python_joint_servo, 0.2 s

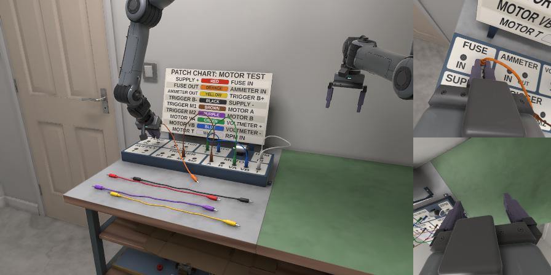R joints -2 4 -31 107 13 -103 18, 370 -78 1122, 1 2 -100, 1 -100 -2, 94. L joints -15 64 -88 62 52 -9 105, 113 624 951, 63 20 -75, 31 -95 1, 10. Torso joints 772. Base. Camera -732 -156 1353, 80 49 -34, 52 -85 1
right.servo_j([-0.038, 0.062, -0.533, 1.874, 0.219, -1.800, 0.308])
right.gripper.move(0.094)
left.servo_j([-0.261, 1.114, -1.530, 1.075, 0.915, -0.165, 1.839])
left.gripper.move(0.010)
torso.move(0.772)
base.move(0.000, 0.000, 0.000)

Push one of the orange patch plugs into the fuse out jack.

left.servo_j([-0.249, 1.115, -1.525, 1.071, 0.896, -0.160, 1.840])
left.gripper.move(0.000)
